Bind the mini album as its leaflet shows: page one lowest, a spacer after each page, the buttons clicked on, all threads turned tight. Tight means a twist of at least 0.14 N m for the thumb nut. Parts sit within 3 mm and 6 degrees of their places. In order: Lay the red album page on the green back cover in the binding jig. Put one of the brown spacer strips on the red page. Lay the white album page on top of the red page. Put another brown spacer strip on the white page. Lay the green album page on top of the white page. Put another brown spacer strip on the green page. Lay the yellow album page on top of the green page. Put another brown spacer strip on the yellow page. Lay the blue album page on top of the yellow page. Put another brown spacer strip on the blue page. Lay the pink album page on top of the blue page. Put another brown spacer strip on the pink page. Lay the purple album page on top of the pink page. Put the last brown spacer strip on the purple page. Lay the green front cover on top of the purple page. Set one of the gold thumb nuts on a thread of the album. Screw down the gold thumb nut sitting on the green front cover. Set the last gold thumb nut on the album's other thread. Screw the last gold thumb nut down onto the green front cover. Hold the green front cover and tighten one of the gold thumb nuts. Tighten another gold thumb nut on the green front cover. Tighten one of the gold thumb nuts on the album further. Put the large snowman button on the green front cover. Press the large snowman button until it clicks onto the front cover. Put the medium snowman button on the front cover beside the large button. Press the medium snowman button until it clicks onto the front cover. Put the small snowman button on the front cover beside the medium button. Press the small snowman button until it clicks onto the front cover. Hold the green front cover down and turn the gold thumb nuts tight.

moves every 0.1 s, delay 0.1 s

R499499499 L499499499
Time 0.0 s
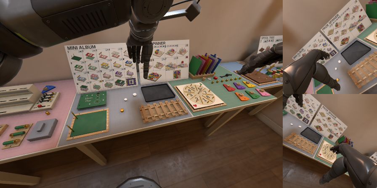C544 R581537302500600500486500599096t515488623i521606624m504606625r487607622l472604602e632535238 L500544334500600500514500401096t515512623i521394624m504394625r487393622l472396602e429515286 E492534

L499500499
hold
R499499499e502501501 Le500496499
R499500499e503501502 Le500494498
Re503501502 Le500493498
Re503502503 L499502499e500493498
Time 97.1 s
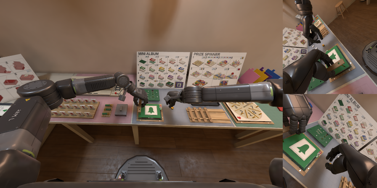C548 R543626338499600499478500598009t515535624i523559625m506559625r490540566l479540559e616545286 L496629339496600500400496504016t515471625i524441626m507440626r490459564l478460559e407567307 E500547

hold
R499499500500500500500
hold
hold
L500500499501499501500
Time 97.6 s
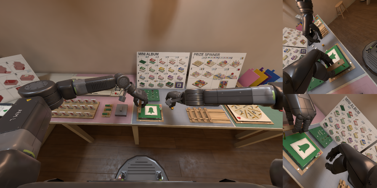C548 R543626338499600501477499597009t515535624i523559625m506559625r490540566l478539560e616545286 L496629340496600500400496504016t515471625i524441626m507440626r490459564l478460559e407567307 E500547

L500502499502498501500
L500503499502498501500
L500503499502499501500
L500503498503499501500
L500503498
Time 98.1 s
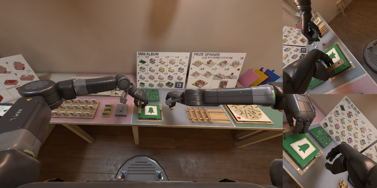C548 R543626338499600501477499597009t515535624i523559625m506559625r490540566l478539560e616545286 L496631340494600503400494501016t515471625i524441626m507440626r490459564l478460559e407567307 E500547

L499503499501499501500
L499503499
L499503499
L500503499
L500503499
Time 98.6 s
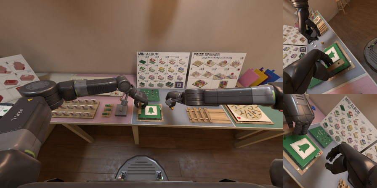C548 R543626338499600501477499597009t515535624i523559625m506559625r490540566l478539560e616545286 L496633340493600505400493500016t515471625i524441626m507440626r490459564l478460559e407567307 E500547

L499503499
hold
hold
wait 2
L499505500501500498500
L498511499502500496500
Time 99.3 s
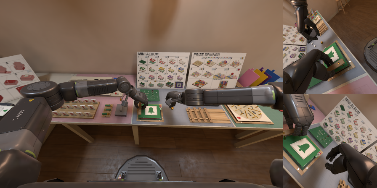C548 R543626338499600501477499597009t515535624i523559625m506559625r490540566l478539560e616545286 L496635340493600505400493500016t515471625i524441626m507440626r490459564l478460559e407568307 E500547

L498513499503500495500
L498512499503499496500
L499509499501499497500
L500505500
L500502500
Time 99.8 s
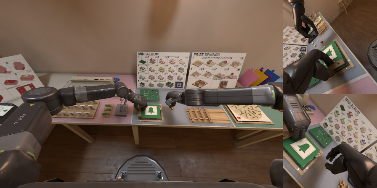C548 R543626338499600501477499597009t515535624i523559625m506559625r490540566l478539560e616545286 L496641340500600508400500499016t515471625i524441626m507440626r490459564l478460559e405573304 E500547

hold
hold
R514493501503492498500t500501500i500499500m500499500 Lt500498499m500501499
R530487504506484496500t500503499i500498499e525501467 Lt500499500i500501500m500501500
R536485505507481495500t500501500i500499500e527507460 Lt500501500i500499500m500499500
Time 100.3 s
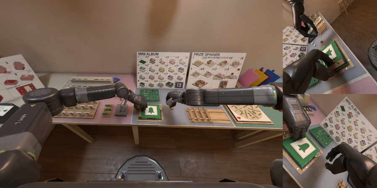C548 R547624339501600503469497595009t515535624i523559625m506559625r490540566l478539560e621545279 L496642340500600508400500499016t515471625i524441626m507440626r490459564l478460559e405574304 E500547

R536486505506481495500t500503499i500498499m500499499r500500499e523507462 L500497499t500501500i500498500m500498500
R536486505506481495500t501508498i499496499m500496499r500500497l501501498e519504465 L499487499t500502500i500497500m500497500
R535486506507481495500t501513496i499493498m499494498e514501467 L498477499t500503500i500497500m500497500e499493501
R534486506507481495500t501511496r500500497l501500497e512503471 L499473498t500505500i500493500m500494500e496485503
R534486505507482495500t499493502i501504501m500503501r500500502l500500501e509506473 L499474496t500503500i500493500r500500501
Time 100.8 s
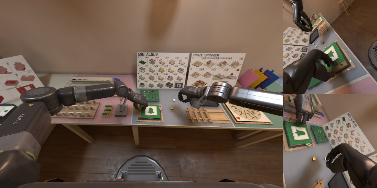C548 R567618343506598517438490577000t516544622i523554624m506554623r490540564l479540558e630548261 L496636340500600508400500499022t515474625i524437626m507437626r490459565l478460559e404570305 E500547

R534486505507481495500r500500502 L498472488t500500499i500495499l500500501
R534486505507481495500m501504502l500500502 L497473476499501500500r500501501
R534486505506481495500r500500501 L496474465497501500500
R535486505507481495500 L496474457497500500500i500501500
R534486505507481495500 L496476453497500501500i500501500
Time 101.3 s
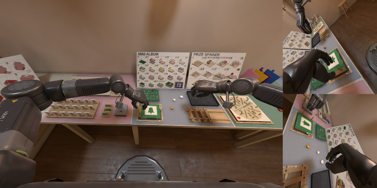C548 R585611347507595530416489554007t515536624i524558625m506558625r490540565l479539559e633550252 L495623331500600507400500500028t515475624i524432625m507432626r490460566l478460559e398563303 E500547

R535486505507480495500 L496476452496501501500l501501500e488483494
R536485506507480495500 L495475453496501500500
R536485507507481495500 L495476454496501500500
R535486507507481495500 L497484469
R535486506507481495500 L498493488
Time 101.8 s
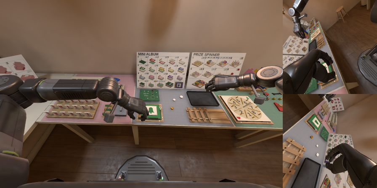C548 R604603351501590544402492519007t515536624i524558625m507558625r490540566l479539559e633550252 L493610305500600501400500500027t515475624i524432625m507432626r490460566l479461560e392555299 E500547

R523490504504487496500
R508496502
hold
hold
hold
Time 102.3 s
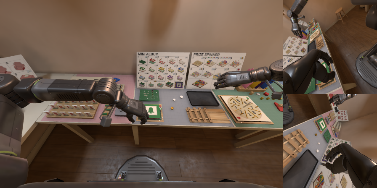C548 R614599353496587550400496500007t515536624i524558625m507558625r490540566l479539559e631550257 L493608302500600500400500501027t515475624i524432625m507432626r490460566l479461559e391555299 E500547

hold
B500499500
B501495500
B503489500
B505482499
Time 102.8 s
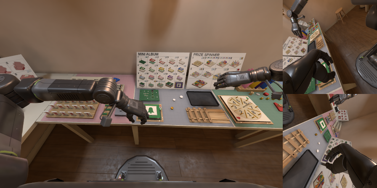C548 R615599353497587550400496500007t515536624i524558625m507558625r490540566l479539559e633550257 L493608302500600500400500501027t515475624i524432625m507432626r490460566l479461559e393555300 E500547

B507474499
B508468498
B510462498
B511458498
B512453498
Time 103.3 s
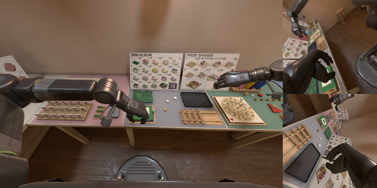C548 R615599353497587549400496500007t515536624i524558625m507558625r490540566l479539559e634550258 L493608302500600500400500501027t515475624i524432625m507432626r490460566l479461559e394555300 E500547

B513449498
B514445498
B515443498
B516440497
B516438497
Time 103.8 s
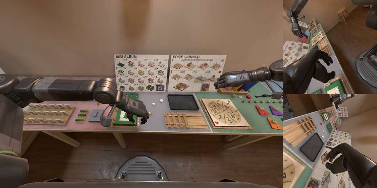C548 R615599353497587549400496500007t515536624i524558625m507558625r490540566l479539559e635550258 L493608302500600500400500501027t515475624i524432625m507432626r490460566l479461559e395555300 E500547

B516438497
B516437498
B515439498
B515441498
B514444497
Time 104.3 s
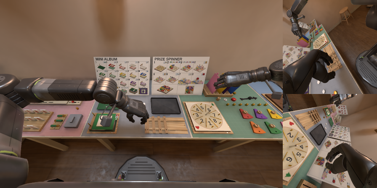C548 R614600353497587549400496500007t515536624i524558625m507558625r490540566l479539559e634550258 L493608302499600500400499501027t515475624i524432625m507432626r490460566l479461559e394555300 E500547

B513448497
B513451498
B512455499
B510461498
B508467498
